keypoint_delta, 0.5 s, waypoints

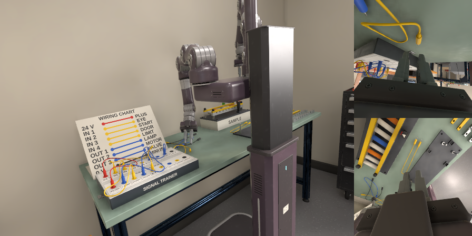R 462 62 1392, 0 100 1, 99 1 -17, 13. L 18 364 994, -16 71 -69, 98 0 -22, 20. Base. Camera 1240, -3 22 98, 99 12 0

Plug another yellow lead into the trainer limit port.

R500500500500500500500500500 L495531507520500502519500494 B500500500
